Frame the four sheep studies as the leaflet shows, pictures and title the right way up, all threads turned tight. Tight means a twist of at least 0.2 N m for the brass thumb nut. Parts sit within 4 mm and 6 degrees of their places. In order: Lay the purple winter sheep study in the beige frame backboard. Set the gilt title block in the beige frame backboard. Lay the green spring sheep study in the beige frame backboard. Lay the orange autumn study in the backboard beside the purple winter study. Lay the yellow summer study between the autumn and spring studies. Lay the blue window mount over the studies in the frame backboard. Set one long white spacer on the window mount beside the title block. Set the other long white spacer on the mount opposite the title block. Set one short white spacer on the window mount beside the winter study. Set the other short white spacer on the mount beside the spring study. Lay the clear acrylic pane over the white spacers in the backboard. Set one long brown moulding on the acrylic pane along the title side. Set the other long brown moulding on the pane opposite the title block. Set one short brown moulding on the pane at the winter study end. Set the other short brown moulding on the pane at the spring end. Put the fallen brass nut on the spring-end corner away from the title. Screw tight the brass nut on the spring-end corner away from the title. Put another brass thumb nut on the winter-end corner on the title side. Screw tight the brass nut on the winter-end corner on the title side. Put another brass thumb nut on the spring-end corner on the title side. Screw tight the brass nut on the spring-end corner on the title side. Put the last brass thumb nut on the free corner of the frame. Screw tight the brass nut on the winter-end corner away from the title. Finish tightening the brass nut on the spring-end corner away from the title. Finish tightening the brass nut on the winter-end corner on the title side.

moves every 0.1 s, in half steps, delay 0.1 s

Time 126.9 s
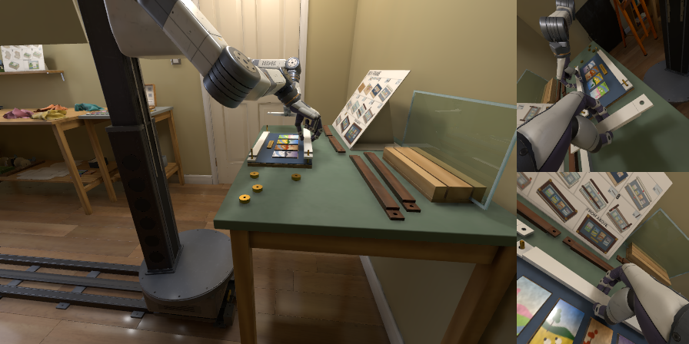C523 R547559457500600501599500485021t515529624i523565625m507564625r490543556l478542551e489504383 L537547528500600500517500598022t515472624i524436626m507435625r490457556l478458551e469492577

R504518498
R504510498
R503504501
hold
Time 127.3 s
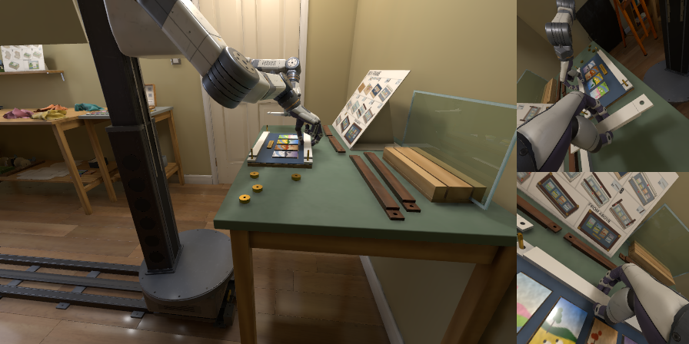C523 R547563456500600501599500485021t515528624i523565625m507564625r490543556l478542551e488505383 L537547528500600500517500598022t515472624i524436626m507435625r490457556l478458551e469492577

hold
Rt501513496i500494498m499494498 L497500481
Rt500505499i500498499m500498499 L493500461
Rt500499500i500501500m500501500 L491502439
R502496499t500497500i500504500m500503500 L489502427
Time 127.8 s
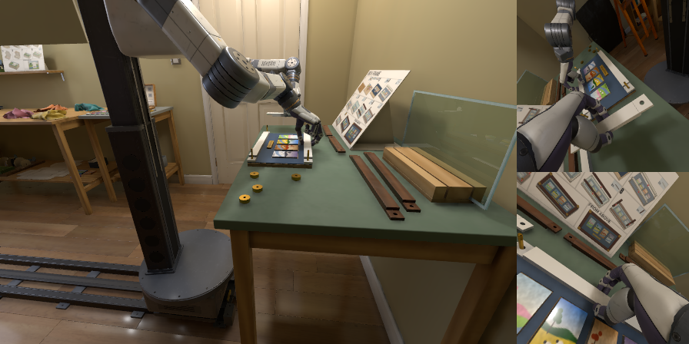C523 R547563457500600501599500485022t515528624i524564625m506564625r490543556l478542551e489505384 L536547524500600500517500598022t515472624i524436626m507435625r490457556l478458551e469493576

R500474500m500504500 L486500417
R499448498502500499500m500503500 L485500418499498498500
R501428497504500498500r500499501l500499501 L485500418t500488496
R504418491503500496500m500501500r500500503l500500503e517476480 L485500418e515514472
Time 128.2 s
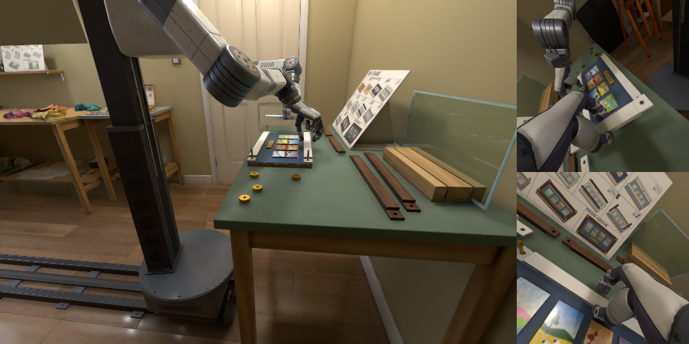C523 R547557456501600501599500485028t515525624i524568625m506568625r490543556l478542551e489503382 L533548508500600500517500599022t515472624i524436626m507435625r490457556l478458551e471497571

R515416477504500495500i500501500r500499504l500499504e517468467 L486500417e517512468
R526422459508500494500r500497505l501498506e507466453 L486502417497500499500t502485496i499508498m499506498e516516465
R539438440512502492500r500498506e496468439 L487502419t502481495i499510497m499508497
R548450428513502491500r500500504l501499502 L485500418t503480495m499509497
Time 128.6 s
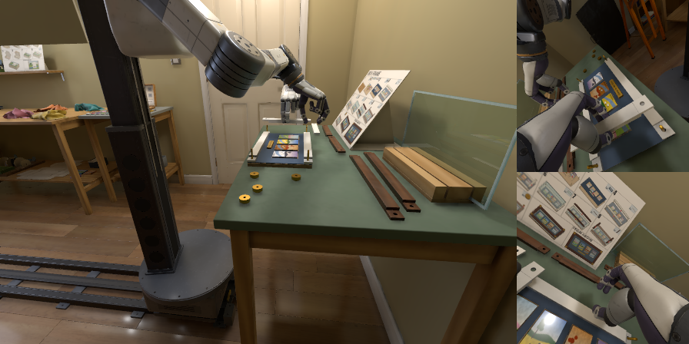C523 R550540452505600505599496485029t515525624i524569625m506569625r490542560l478541555e492497375 L530548490501600499517501599022t514472624i524436626m506435625r490457556l478458551e474500564

R553456421515500490500r500501503l500500502 L485500418500498500500
R554458418515500490500r500500502 L487500419t502482495m500508497
R554460418514500488500 L486502417t502484495i498509497m500507497
R554460418514500488500 L487500419t501487496i499507498m500506498
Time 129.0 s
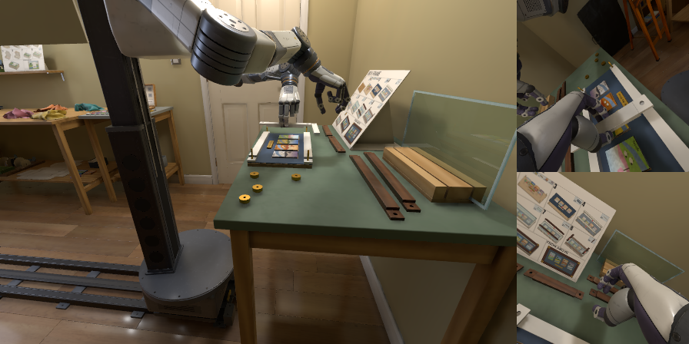C523 R562530436512598516598491483029t515525624i524569625m506569625r490541565l478540559e488491361 L527548472501600499516501599021t515472624i524436626m506435625r490457556l478458551e478503555

R553462419514500488500l501499501e477458447 L486500420499500498500t501489497m500505498
R553462419514502488500e478460453 L486500420i499506498
R554460418514502488500 L485502418497498499500
R555460420515500490500 L487500419
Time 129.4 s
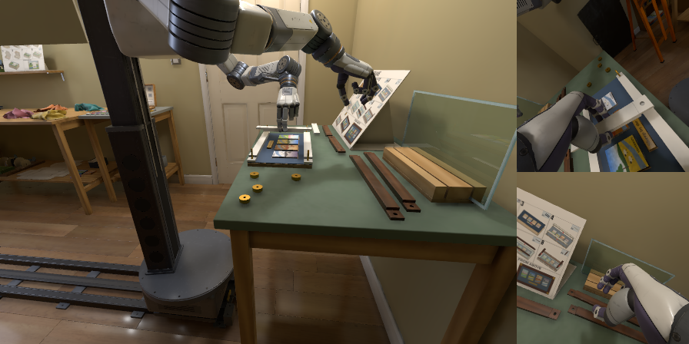C523 R573521419520595525597484482029t515525624i524569625m506569625r490541566l479539560e482482350 L524548455501600499516501599022t515472624i524436626m506435625r490457556l478458551e481506543

R559462422515500490500 L485500418t502487497i499507498
R560468429512500489500 L486500420t502486496m499506498
R564474437511500490500 L486502420i499508498
R570480448510502493500 L487502419
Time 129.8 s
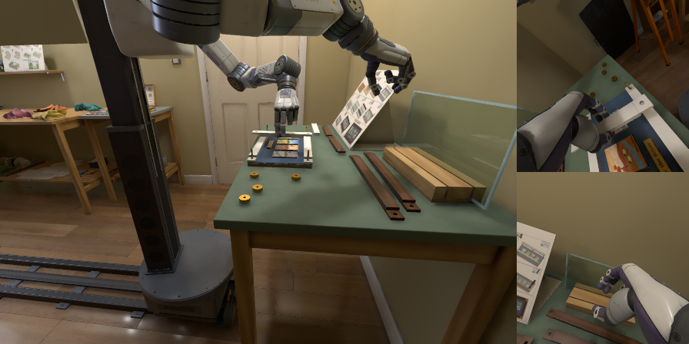C523 R586513402527590535596479480029t515525624i524569625m506569625r490541566l479539560e480477344 L521549437501600498515502599022t515472624i524436626m506435625r490457556l478458551e483507530

R575488461508502494500 L486502421499498498500t502486496e511492443
R577494471508500494500 L487506430e519482454
R578500480506500495500 L492514454e521478476
R576504486503502496500 L497520481e519482493
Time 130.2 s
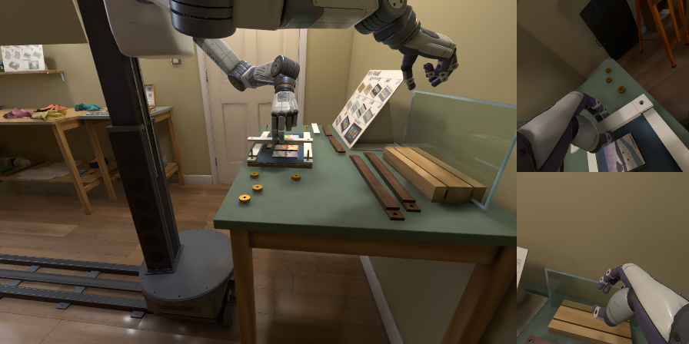C523 R602510393531586541595476478029t515525624i524569625m506569625r490541566l479539560e486475349 L517549420502600498514502599021t515472624i524436626m506435625r490457556l478458551e486505517

R568504492503502496500 L501516497e513486504
R554504495 L500508500e510490506
R530504498
hold
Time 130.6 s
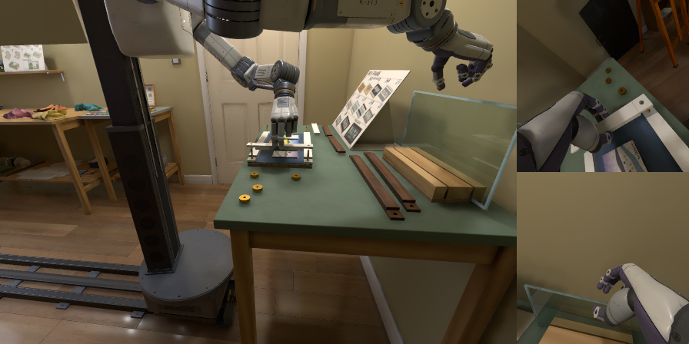C523 R616510391533584543594474477029t515525624i524569625m506569625r490541566l479539560e496474358 L517553418502600498514502599021t515472624i524436626m506435625r490457556l478458551e489502517

hold
hold
R501522502 L500506500
R501542502 L500512500503502501500e509490495
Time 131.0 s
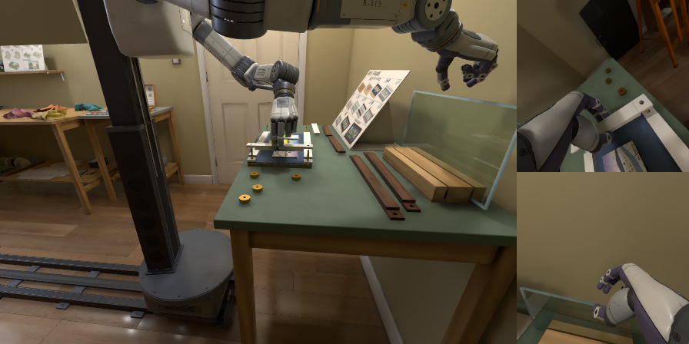C523 R617510390534584543594474477029t515525624i524569625m506569625r490541566l479539560e497474359 L517553418502600498514502599021t515472624i524436626m506435625r490457556l478458551e490502517

R501546502 L500518500e513486495
R502536499 L502516499e510490497
R499522498 L500512500e507492501
Le509490500
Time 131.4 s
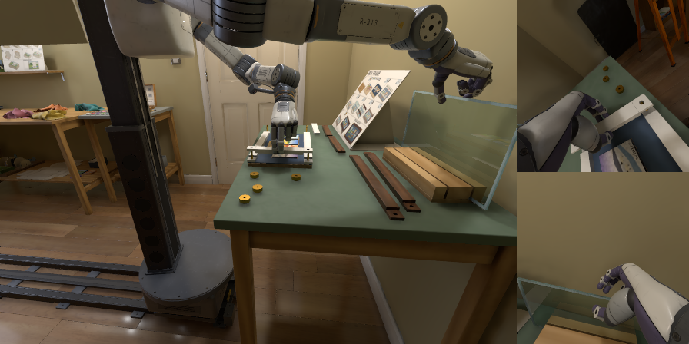C523 R618519391534584543594474477029t515525624i524569625m506569625r490541566l479539560e498477362 L517556418502600499515501599021t515472624i524436626m506435625r490457556l478458551e491500516

hold
hold
L500502500
hold
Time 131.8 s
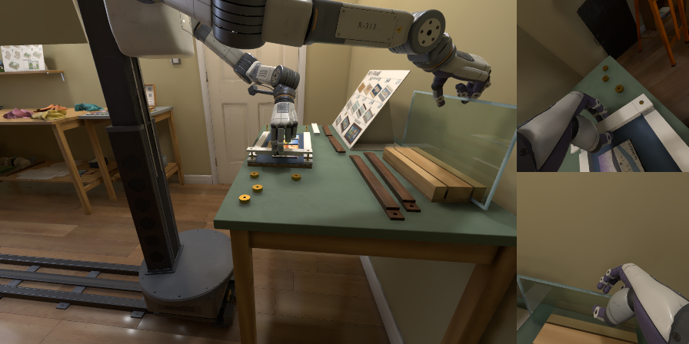C523 R618520391534584543594474477029t515525624i524569625m506569625r490541566l479539560e498478362 L517556418502600499515501599021t515472624i524436626m506435625r490457556l478458551e492498516

L500500500
hold
L500504500
L500516500e504496498
L500522500e507494496
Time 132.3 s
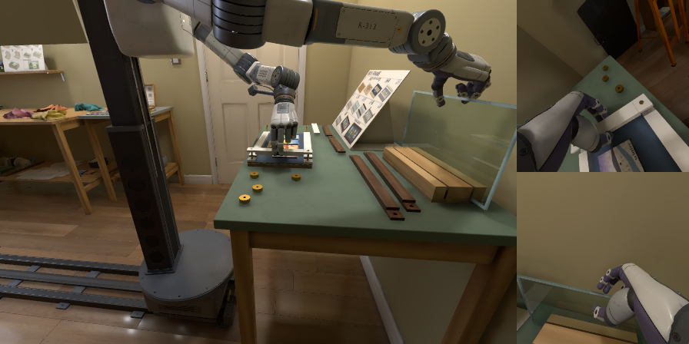C523 R618520391534584543594474477029t515525624i524569625m506569625r490541566l479539560e498478362 L517557418502600499515501599021t515472624i524436626m506435625r490457556l478458551e492499516

L502522499e504496495
L499518498e502498495
L500516500
L500510500
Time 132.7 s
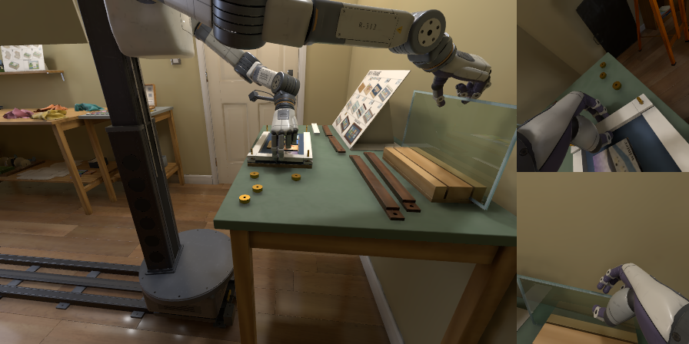C523 R618520391534584543594474477029t515525624i524569625m506569625r490541566l479539560e498478362 L517561418501600499515501599021t515472624i524436626m506435625r490457556l478458551e493498516

L500506500
hold
Lt501487497
hold
